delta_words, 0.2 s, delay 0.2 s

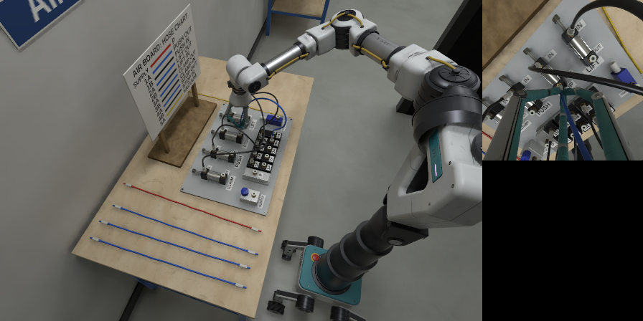R -6 887 778, 0 100 0, 100 0 -1, 2, tips 0 -11 199, 4 3 200, -5 4 199. Base. Camera 1841, 0 83 56, 100 1 0

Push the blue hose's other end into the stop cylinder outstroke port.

R left 4 down 8 near 5 tipaway 0 close 2t500507498i490494496m509493496 B500500500
